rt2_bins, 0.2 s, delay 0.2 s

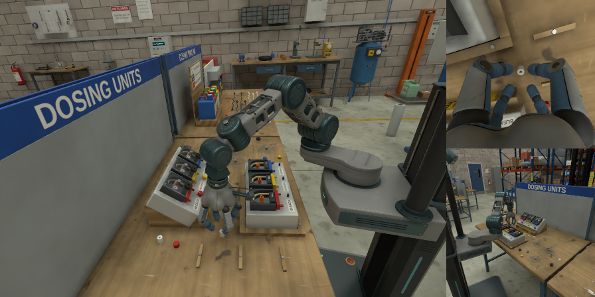R 505 299 58, 0 0 -100, 74 67 0, 45, tips 0 -32 157, 32 0 157, 0 32 157, -32 0 157. Base. Camera 318 803 612, 27 -84 -46, -96 -28 -5

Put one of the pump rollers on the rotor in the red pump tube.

0 127 128 125 128 128 128 185 128 129 128 127 128 128 128 127 128 129 128 128 128 128 128
